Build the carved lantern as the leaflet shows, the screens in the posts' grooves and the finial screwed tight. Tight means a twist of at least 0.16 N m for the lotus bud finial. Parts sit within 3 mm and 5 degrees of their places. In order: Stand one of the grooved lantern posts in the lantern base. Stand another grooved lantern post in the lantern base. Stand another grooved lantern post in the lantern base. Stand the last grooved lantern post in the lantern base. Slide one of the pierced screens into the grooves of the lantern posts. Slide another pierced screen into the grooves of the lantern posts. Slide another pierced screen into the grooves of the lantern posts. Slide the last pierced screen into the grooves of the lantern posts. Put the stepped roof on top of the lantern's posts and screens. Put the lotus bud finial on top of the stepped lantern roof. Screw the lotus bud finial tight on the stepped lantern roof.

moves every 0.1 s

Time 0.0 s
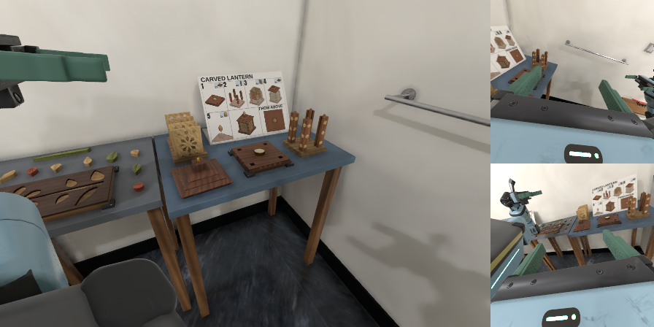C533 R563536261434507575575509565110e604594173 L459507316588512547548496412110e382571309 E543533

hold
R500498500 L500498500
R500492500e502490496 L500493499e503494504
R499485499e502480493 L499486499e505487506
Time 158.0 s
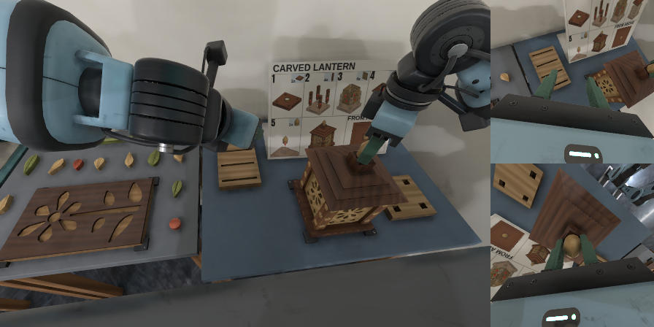C552 R561579316501600500441500420031e628544283 L500569327535570563588498453055e406515285 E493552

R500500500500523500500
R500500500500544499491
R500500501500553499500e500496500
R500500501501555499500
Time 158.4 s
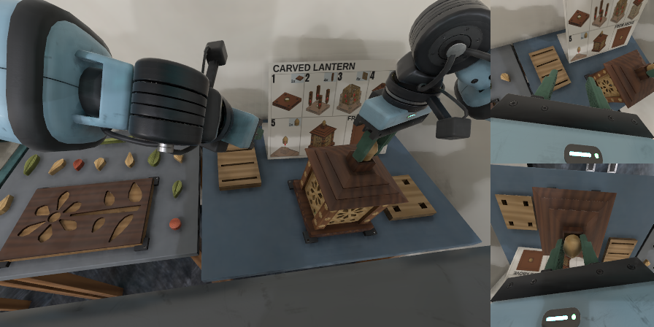C552 R561579317500600499405500470030e627544283 L500569327535570563588498453055e406515285 E493552

R501500500501556499500
R501500500501556499500
R501500500500555499500e500497500
R500500500500555499500
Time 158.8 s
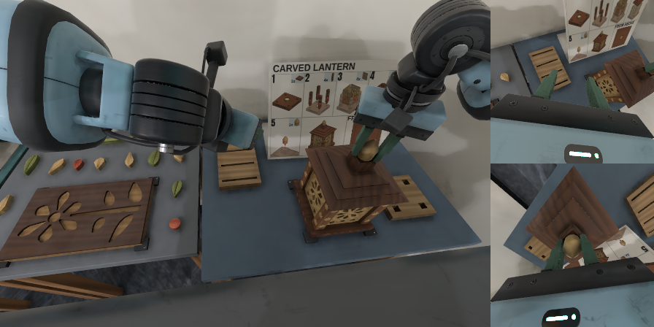C552 R561579317500600500413500550030e628543282 L500569327535570563588498453055e406515285 E493552

R501500500500555498500
R501500500500556498500
R500500500500556499500e500496500
R500500500500555499500
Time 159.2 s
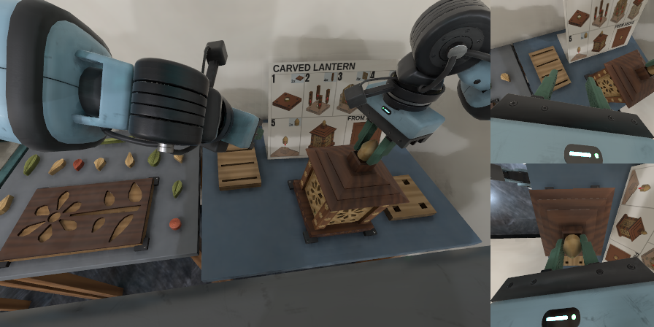C552 R561579317501600500478500598030e628542282 L500569327535570563588498453055e406515285 E493552

R501500500500555499500
R500500500500555500500
R500500500500555500500
R500500500500555500500e501496499
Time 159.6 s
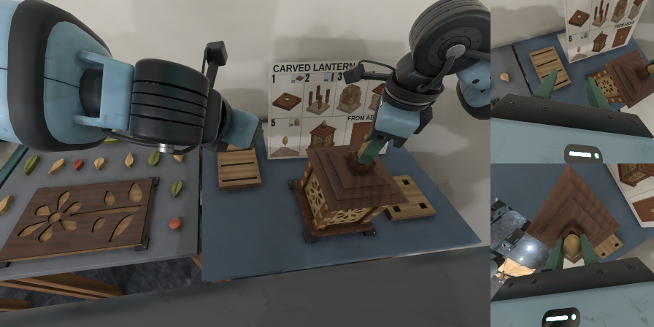C552 R561579317501600500556500583030e628542282 L500569327535570563588498453055e406515285 E493552

R500500499500556499500
R501500499500556499500
R500500500500555499500
R500500500501555499500
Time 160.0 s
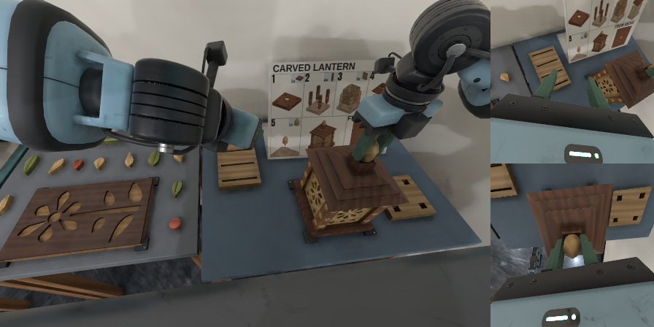C552 R561579317500600499599500515030e628541282 L500569327535570563588498453055e406515285 E493552

R500500500501555499500e501496499
R500500499501555499500
R500500499500555499500
R500500500500555499500
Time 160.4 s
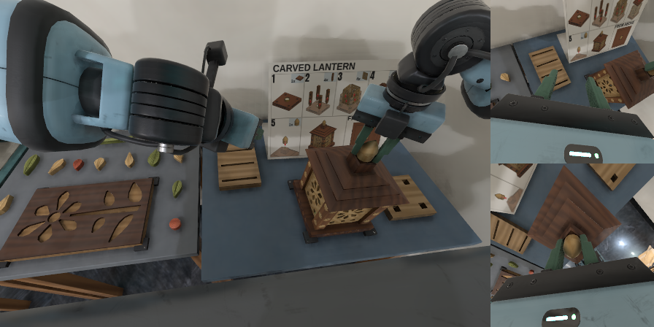C552 R561579317500600500578500437030e628540282 L500569327535570563588498453055e406515285 E493552

R500500500500555499500
R500500500500555499500e499497501
R500500499499555499500
R500500499499552499500
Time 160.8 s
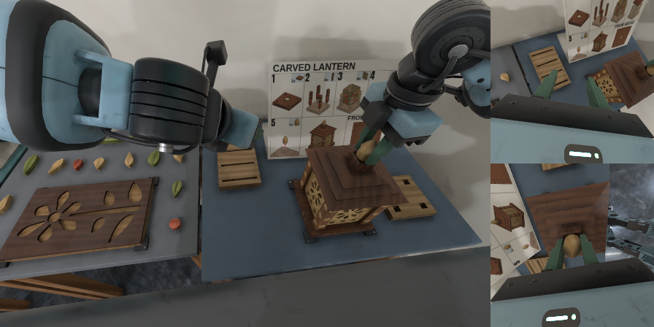C552 R561579316501600501509501400030e628539281 L500569327535570563588498453055e406515285 E493552

R500500500499532499500
R500500500499512500500
hold
hold
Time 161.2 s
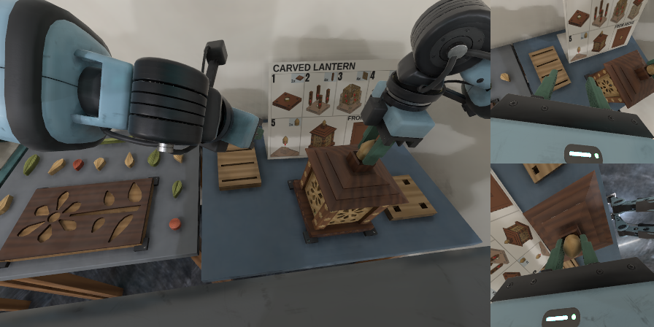C552 R561579317501600501489501401030e628539282 L500569327535570563588498453055e406515285 E493552

R500500500499500500515
R499500500499497500512
R499500500499477500500e499498501
R500500500499457500500
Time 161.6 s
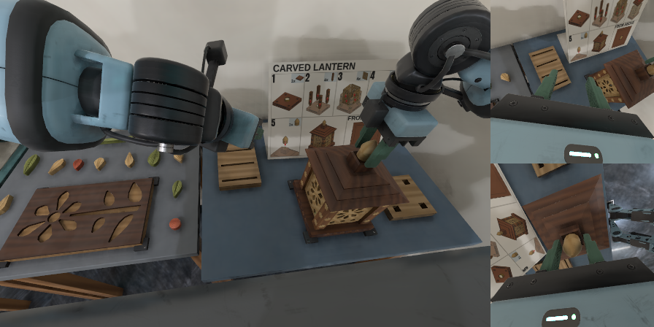C552 R561579317501600500512500401042e628539282 L500569327535570563588498453055e406515285 E493552

R500500500500447501500
R500500500500445501500
R501500500500444501500e499500500
R500500500499445500500
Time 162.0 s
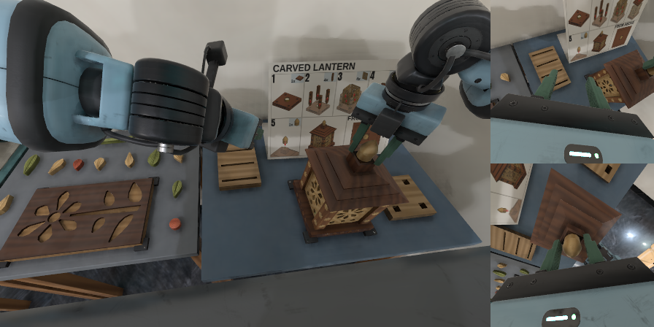C552 R561579317501600500580499441042e628540282 L500569327535570563588498453055e406515285 E493552

R500500500500445500500
R500500500500445501500
R500500500499444501500e500500500
R500500500499445500500
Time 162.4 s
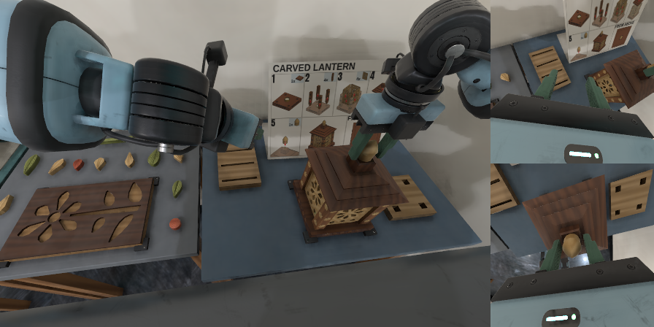C552 R561579317501600499598499519042e628541282 L500569327535570563588498453055e406515285 E493552

R500500500500445500500
R500500500500445501500
R500500500500445501500e501500499
R500500500499445501500
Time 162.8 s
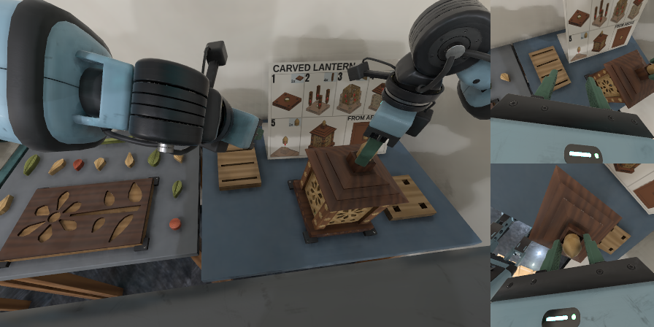C552 R561579317501600500553500585042e628541282 L500569327535570563588498453055e406515285 E493552

R500500500499445501500
R500500500500445501500
R500500500500445500500
R500500500500445500500e500499500
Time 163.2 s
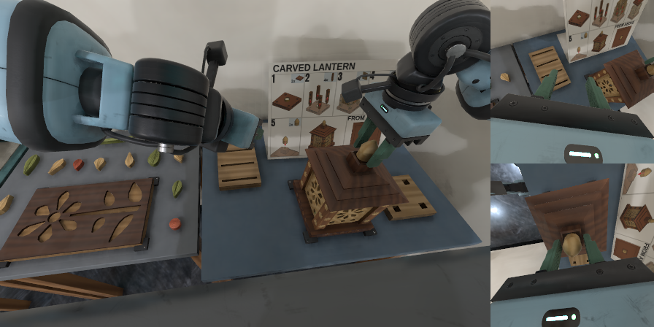C552 R561579317501600500474500597042e628542282 L500569327535570563588498453055e406515285 E493552

R500500500499445500500
R500500500499445501500
R500500500499445501500
R501500500500446501500
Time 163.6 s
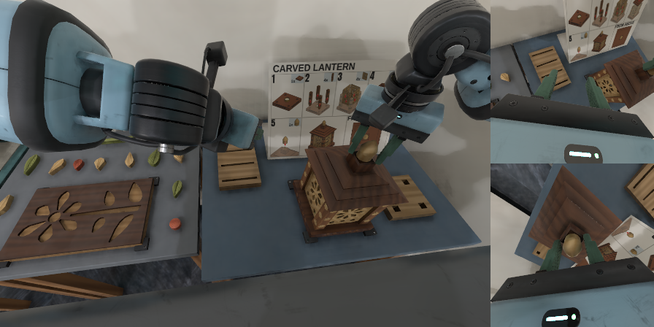C552 R561579317501600499412501547042e628543283 L499569327535570563588498453055e406515285 E493552

R500500500500445501500e500499500
R500501500500448500500
R500500500500467500500
hold
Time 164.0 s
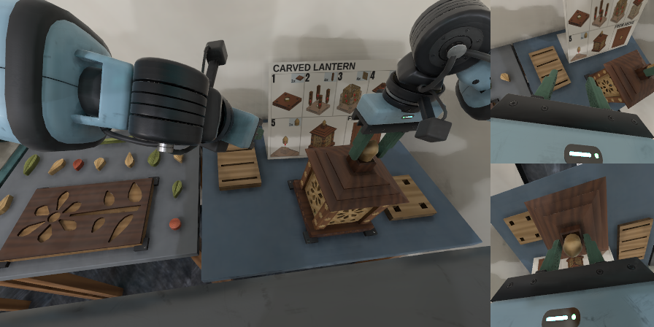C552 R561579317501600500401501489042e628543282 L500569327535570563588498453055e406515285 E493552

hold
R500500500500500500491
hold
hold
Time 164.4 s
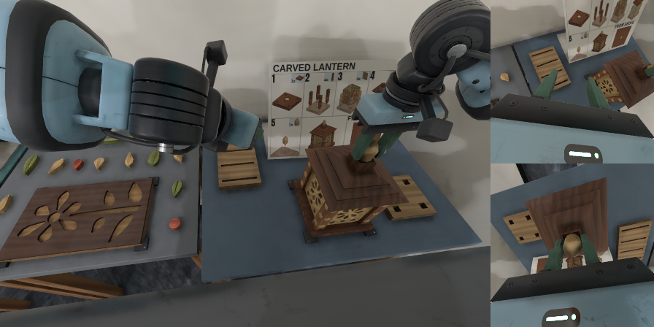C552 R561579317501600500401501489033e628543282 L500569327535570563588498453055e406515285 E493552

R500500500500500500491
hold
hold
R500500500500504500500
R500500500500522499491
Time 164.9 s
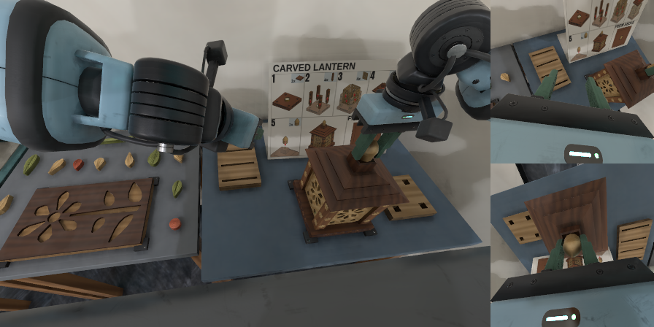C552 R561579317501600500400501491030e628543282 L500569327535570563588498453055e406515285 E493552

R500500500500541499500
R500500500500550499500
R500500500500552499500e501496499
R500500500500552499500
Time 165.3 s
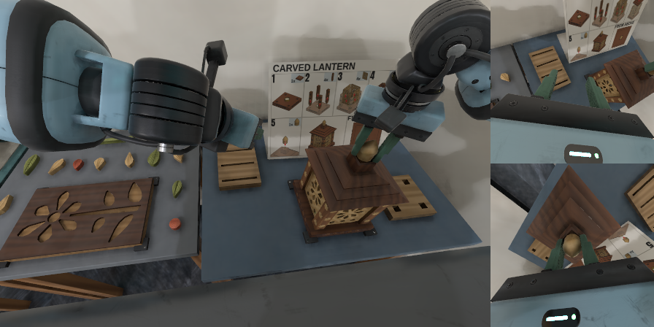C552 R561579317500600500417500556030e628543282 L499569327535570563588498453055e406515285 E493552

R500500500500552499500
R500500500500552499500
R501500500500552499500
R500500500500552499500e500496500
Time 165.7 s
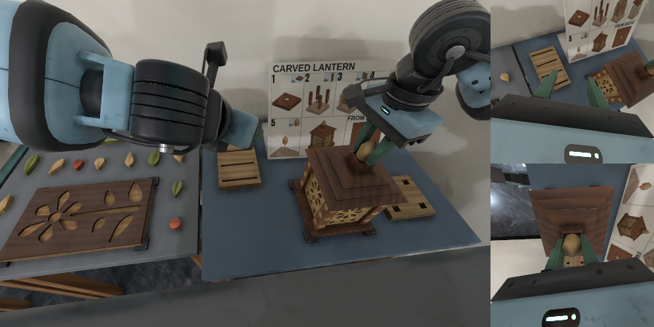C552 R561579317500600500479500598030e628543282 L500569327535570563588498453055e406515285 E493552

R500500500500553499500
R500500500500553499500
R500500500500552499500
R500500500500552499500
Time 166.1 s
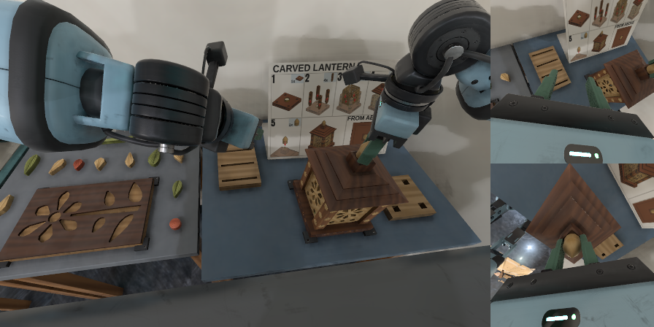C552 R561579317500600500554500584030e628542282 L500569327535570563588498453055e406515285 E493552

R500500500500552499500e500496500
R500500500501552499500
R501500500501553499500
R501500500500552498500
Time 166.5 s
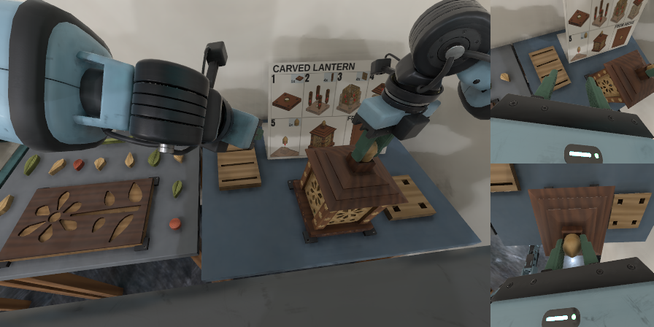C552 R561579317500600500598500521030e628541282 L500569327535570563588498453055e406515285 E493552

R500500500500552498500
R500500500500552498500e498496502
R501500500500551498500
R501500500500546498500
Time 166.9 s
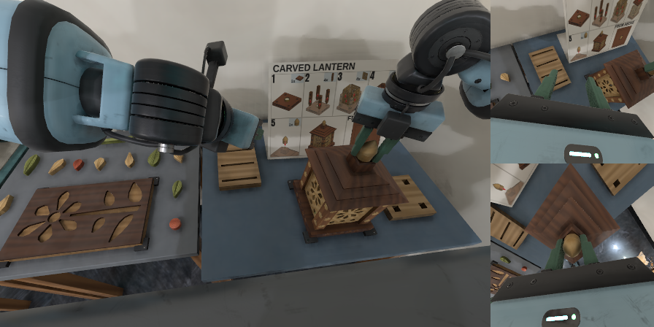C552 R561579317500600500585500447030e628540282 L500569327535570563588498453055e406515285 E493552

R500500500500540499500
R500500500500534499500
R500500500500529499500
R500500500499525499500
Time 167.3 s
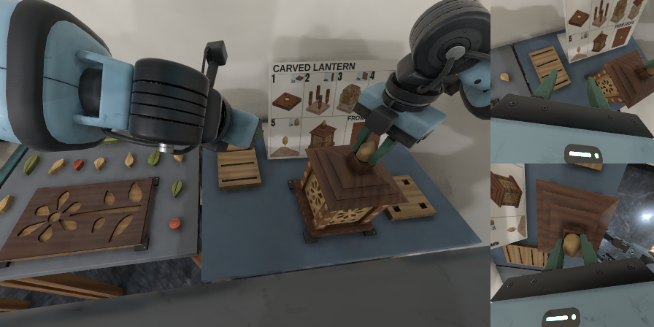C552 R561579317501600500547500412030e628540282 L500569327535570563588498453055e406515285 E493552

R500500500499520500500e500496500
R500500500500515500500
R500500499500511499500
hold
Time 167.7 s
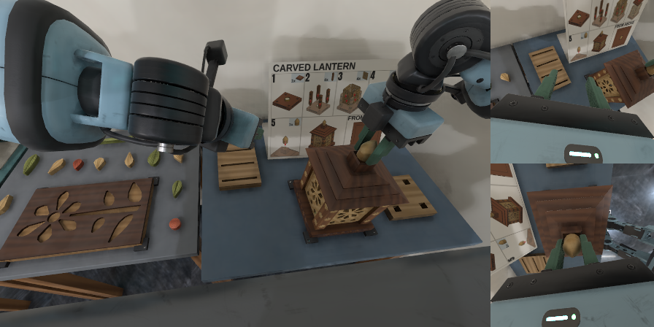C552 R561579316501600500525500403030e628539282 L500569327535570563588498453055e406515285 E493552

R500500500499502500500
hold
hold
R501500500500507500500
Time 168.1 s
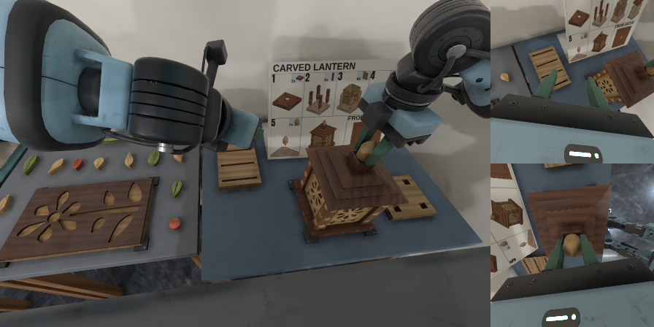C552 R561579316501600500524500403030e628539282 L500569327535570563588498453055e406515285 E493552

R501500500500514500500
R500500500499515500500
R500500500499513500500
hold
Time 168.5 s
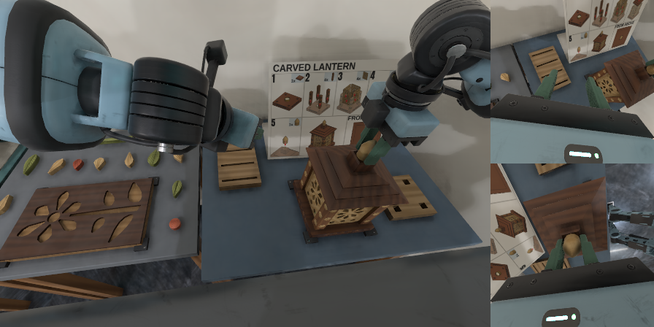C552 R561579317501600500505500400030e628539282 L500569327535570563588498453055e406515285 E493552

hold
hold
R500500500500501500520
hold
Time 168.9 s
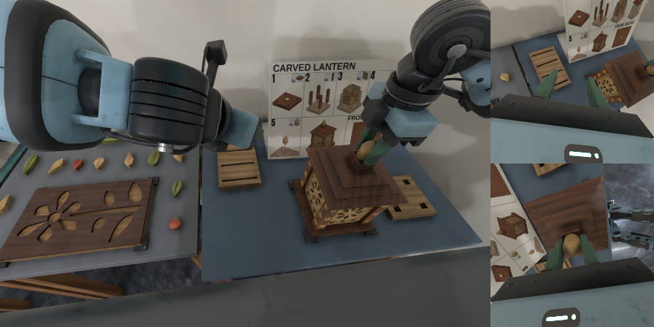C552 R561579317501600500503500400038e628539281 L500569327535570563588498453055e406515285 E493552

hold
hold
R500498500
R500495500
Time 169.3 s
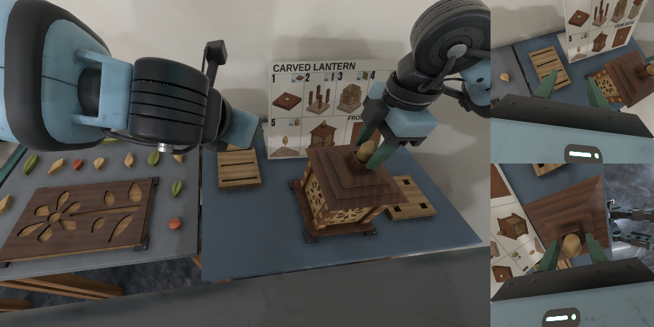C552 R561579317501600500503500400050e628539281 L500569327535570563588498453055e406515285 E493552

R500490500
R500485500
R500480499
R501477499
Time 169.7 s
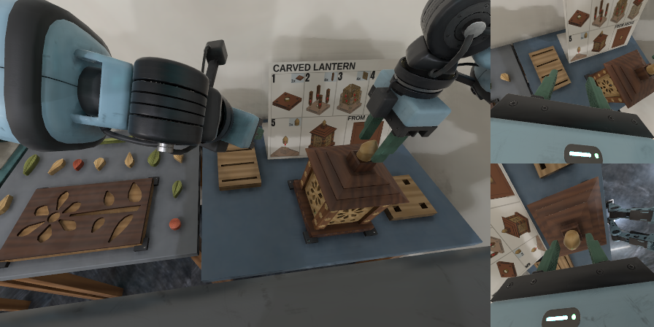C552 R561572316501600500503500400050e628536282 L500569327535570563588498453055e406515285 E493552

R506476498500500500510e501488497
R514478497e507484489
R524482495e512488482
R533486492
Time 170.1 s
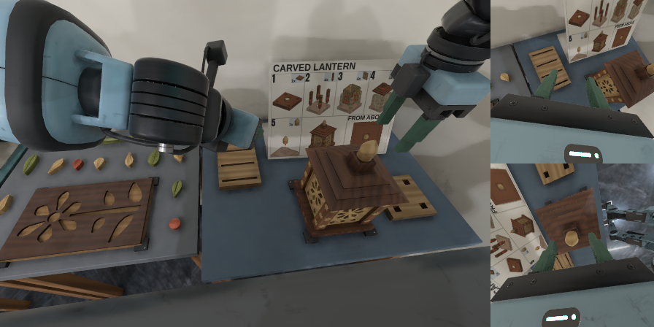C552 R567563315501600500503500400060e631531278 L500569327535570563588498453055e407515285 E493552

R537489491
R535492492
R527494494
R519496496
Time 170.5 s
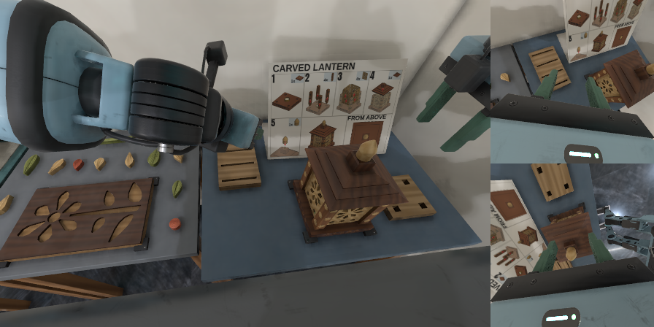C552 R581559312500600500503500400060e637533267 L500569327535570563588498453055e406515285 E493552

R511497498
R504499499
hold
hold
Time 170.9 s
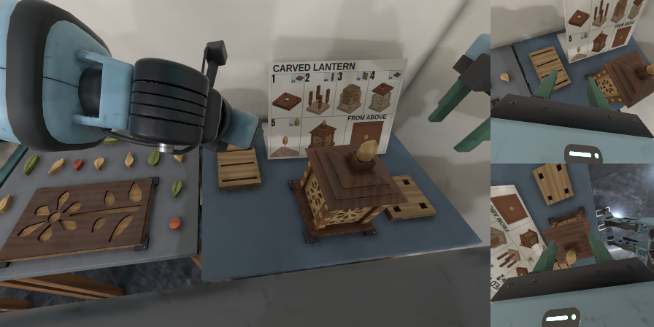C552 R584559311501600500503500400060e639533265 L500569327535570563588498453055e406515285 E493552

R500500500
hold
hold
hold
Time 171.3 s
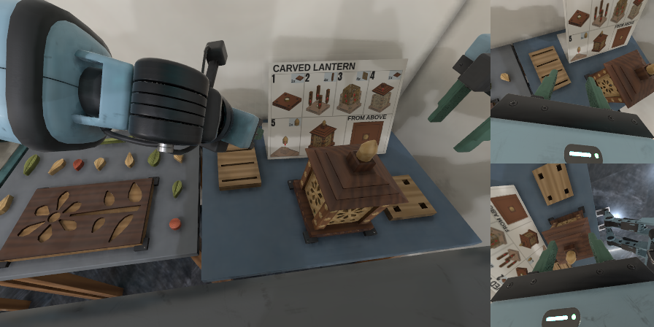C552 R584559311501600500502500400060e639533265 L500569327535570563588498453055e406515285 E493552

hold
hold
hold
hold
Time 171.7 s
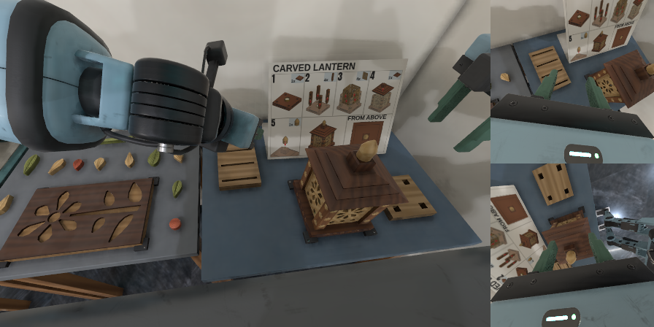C552 R584559311501600500502500400060e639533265 L500569327535570563588498453055e406515285 E493552

done
